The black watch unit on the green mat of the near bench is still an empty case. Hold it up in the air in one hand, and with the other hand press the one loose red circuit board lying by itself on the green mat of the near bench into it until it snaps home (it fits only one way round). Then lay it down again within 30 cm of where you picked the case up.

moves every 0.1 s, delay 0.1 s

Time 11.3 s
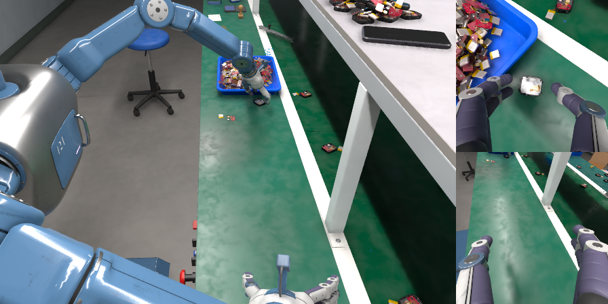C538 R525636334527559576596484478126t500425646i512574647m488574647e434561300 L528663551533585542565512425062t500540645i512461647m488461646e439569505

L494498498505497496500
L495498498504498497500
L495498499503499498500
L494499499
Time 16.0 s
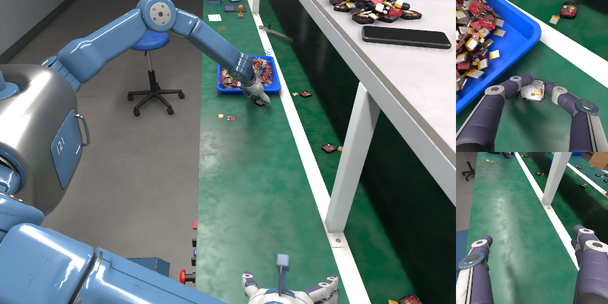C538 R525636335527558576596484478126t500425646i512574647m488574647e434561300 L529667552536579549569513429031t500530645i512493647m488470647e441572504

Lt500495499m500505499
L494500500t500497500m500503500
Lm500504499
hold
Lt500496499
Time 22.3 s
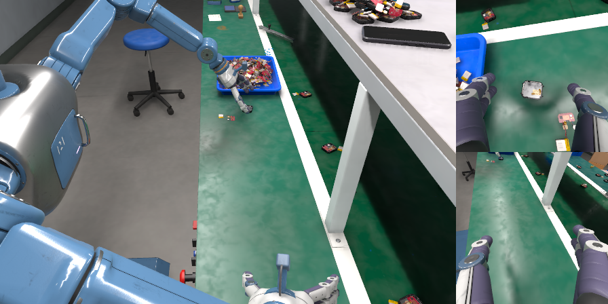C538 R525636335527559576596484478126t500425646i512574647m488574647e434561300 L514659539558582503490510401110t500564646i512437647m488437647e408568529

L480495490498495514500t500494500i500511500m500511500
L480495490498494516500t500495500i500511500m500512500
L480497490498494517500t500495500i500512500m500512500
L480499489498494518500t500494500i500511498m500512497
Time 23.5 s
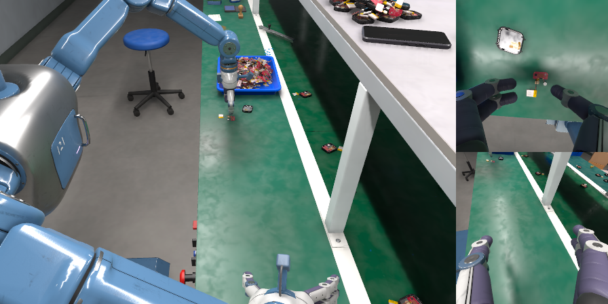C538 R525636335527559576596484478126t500425646i512574647m488574647e434561300 L499662528502600504506504400048t500536635i512470631m488471631e426559512

Lt500502504i500503499m500503499
Lt500503502i500501500m500501500
Lt500499496
hold
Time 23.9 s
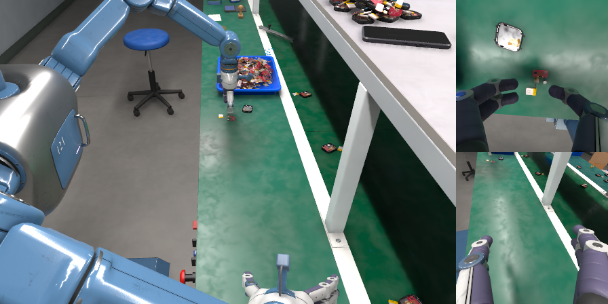C538 R525636335527559576596484478126t500425646i512574647m488574647e434561300 L499662528500600504506504400044t500534634i512472630m488473630e427560511

Lt500496496
Lt500501500i500501500m500501500
L496498502t500498500i500500501m500499500
Li500499500
Li500499500m500499500
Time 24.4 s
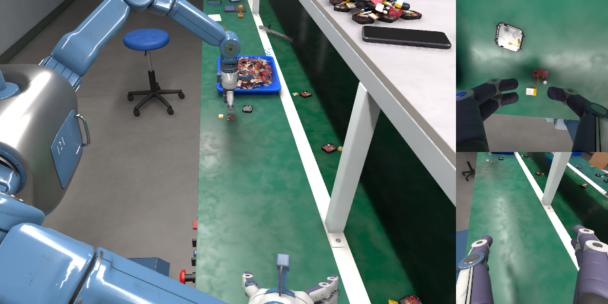C538 R525636335527559576596484478126t500425646i512574647m488574647e434561300 L499662528500600504506504400041t500530630i512472631m488473630e426560511

hold
hold
L497501499
L498505497499500500500
L499511494
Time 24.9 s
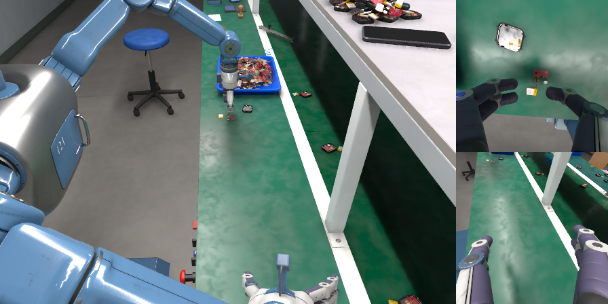C538 R525636335527559576596484478126t500425646i512574647m488574647e434561300 L499662528500600504506504400040t500529630i512472631m488472630e427560511

L500515492499500501500
L499515493499500501500
L498514495
L497511498
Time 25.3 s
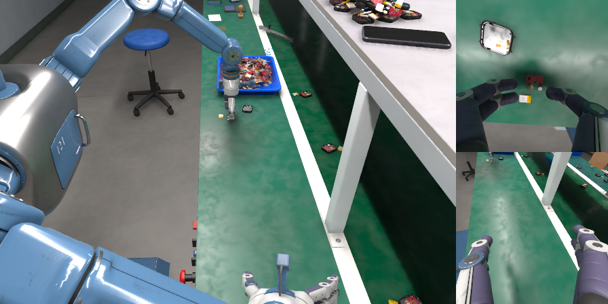C538 R525636335527559576596484478126t500425646i512574647m488574647e434561300 L500668525499600502505502400040t500529630i512472631m488472630e432563509

L496507500
L497503501
hold
hold
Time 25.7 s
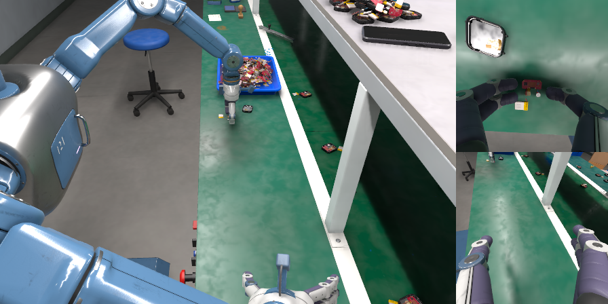C538 R525636335527559576596484478126t500425646i512574647m488574647e434561300 L500672524500600502505502400040t500529630i512472631m488472630e433564509

hold
L496500501
L496501501
L496502501
L496502501
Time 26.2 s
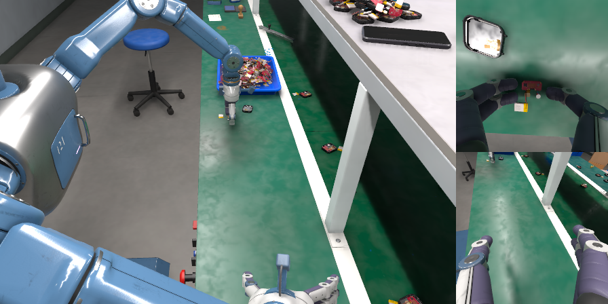C538 R525636335527559576596484478126t500425646i512574647m488574647e434561300 L500672524500600502505502400040t500529630i512472631m488472630e433564508

L496502501
R497499500 L496498501
Li500501500
L497499501t500501500
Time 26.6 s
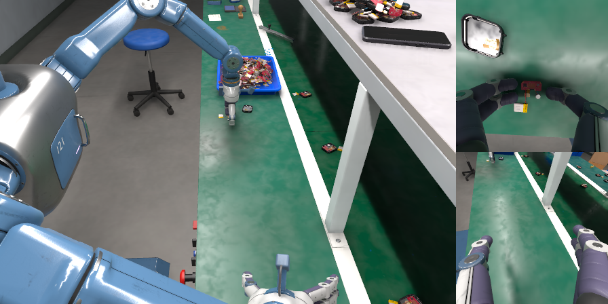C538 R525636335527558576596484478126t500425646i512574647m488574647e434561300 L500673524500600502505502400040t500529629i512472630m488472630e433564509

hold
hold
hold
Lt500495500i500505500m500505500
hold
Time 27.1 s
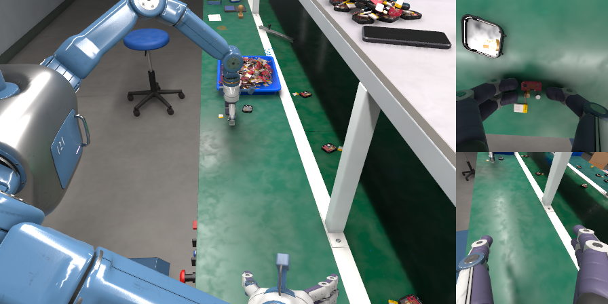C538 R525636335527559576596484478126t500425646i512574647m488574647e434561300 L500673524500600502505502400040t500529629i512472630m488472630e433564508

Li500505500
Lt500497500i500505500m500505500
Li500505500m500505500
Lt500503500i500505500
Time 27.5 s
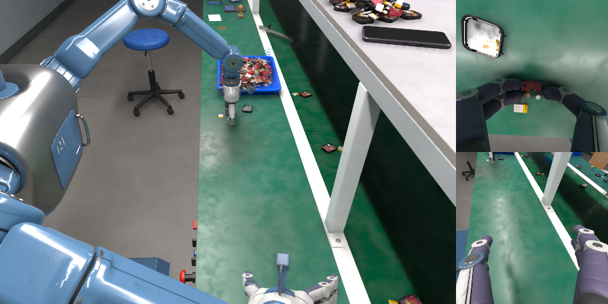C538 R525636335527559576596484478126t500425646i512574647m488574647e434561300 L500673524500600502505502400029t500524629i512479630m488478630e433564508

Li500505500m500505500
Li500505500m500505500
L496499501i500505500m500505500
Li500505500m500505500
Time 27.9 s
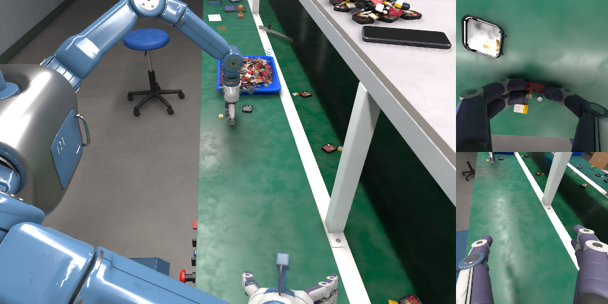C538 R525636335527559576596484478126t500425646i512574647m488574647e434561300 L500673524500600502505502400025t500527629i512485630m488484630e433564508

Li500505500m500505500
Li500499500m500505500
Li500499500m500505500
L497500501t500494499i500501499m500500499
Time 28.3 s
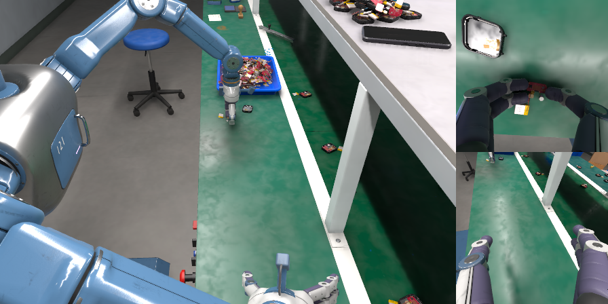C538 R525636335527559576596484478126t500425646i512574647m488574647e434561300 L500673524500600502506502400023t500528629i512487631m488488631e433564509

Lt500492499i500504499m500501499
hold
Li500505498m500502499
hold
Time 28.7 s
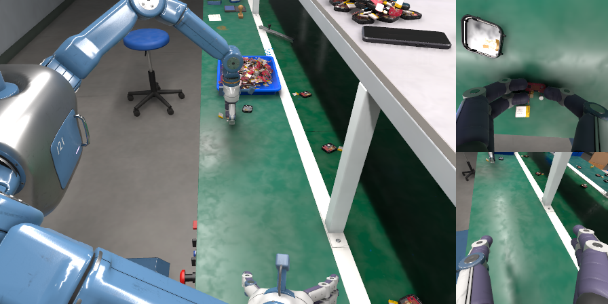C538 R524636335527558576596484478126t500425646i512574647m488574647e434561300 L500673524500600502505502400022t500526630i512485631m488488630e433564508

hold
L497496501
L496492502
L496485502
L497480502500498500500
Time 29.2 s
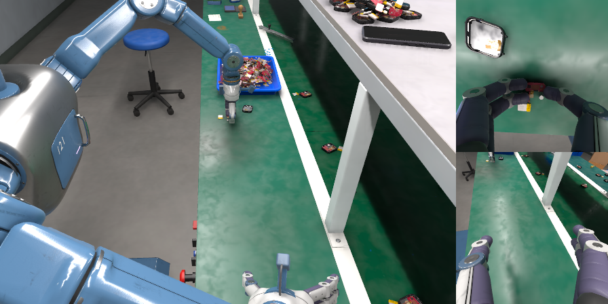C538 R525636335527559576596484478126t500425646i512574647m488574647e434561300 L500670524500600502505502400021t500525630i512485632m488489630e432563509

L500475503500492500500
L503474506500485500500
L506480509501477500500
L509487511501470500500
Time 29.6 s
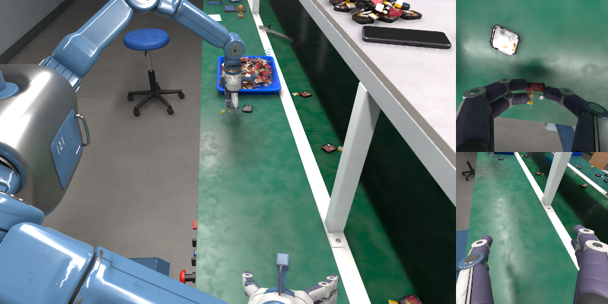C538 R525636335527559576596484478126t500425646i512574647m488574647e434561300 L503661526500600502525502403021t500525630i512485632m488489630e430560508

L510493512500467500500
L511495513500467500500
L510498513501467500500
L509501512501467500500
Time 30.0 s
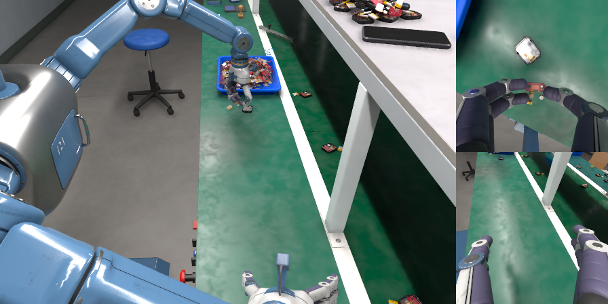C538 R525636335527559576596484478126t500425646i512574647m488574647e434561300 L508659531499600502567502425021t500525630i512485632m488489630e435565506

L509502512500467500500m500501500
L509503511500468500500
L508504510501472500500
L505504508501476500500
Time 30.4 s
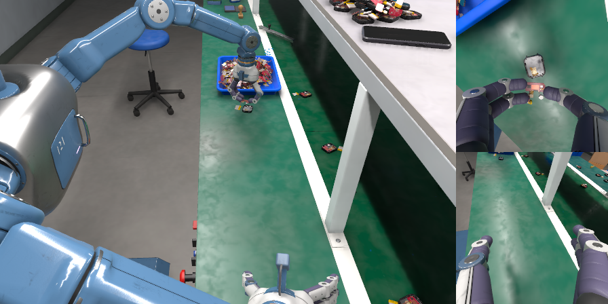C538 R525636335527559576596484478126t500425646i512574647m488574647e434561300 L513660536498600501591502458021t500525630i512485632m488489631e440571505

L502502506501482500500
L499501504500488500500
L496500502500494499500
hold
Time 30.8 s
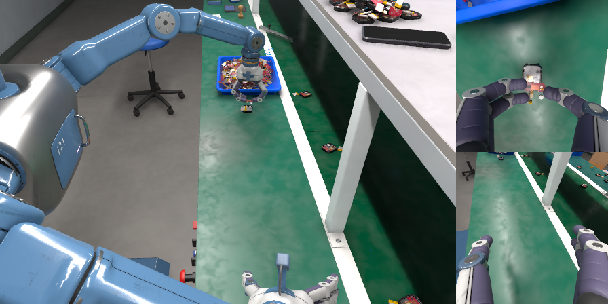C538 R525636335527559576596484478126t500425646i512574647m488574647e434561300 L516662538498600500598502480021t500525630i512485632m488489631e443578504

hold
hold
L494502502501499501500
L493506505
